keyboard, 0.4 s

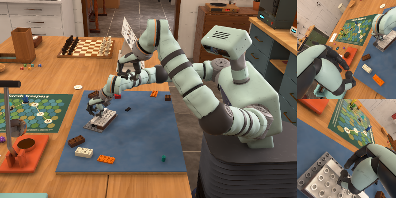R -219 710 1073, 0 100 0, -94 0 35, 0, tips 15 31 91, 15 48 92, 6 37 59. L -52 406 830, 0 100 0, 92 0 -40, 0, tips 15 -30 90, 15 -48 92, 5 -37 62. Base. Camera 775, 2 50 87, 100 -3 0

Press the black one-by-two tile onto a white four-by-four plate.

R> r5 w1 middle 0 0 3
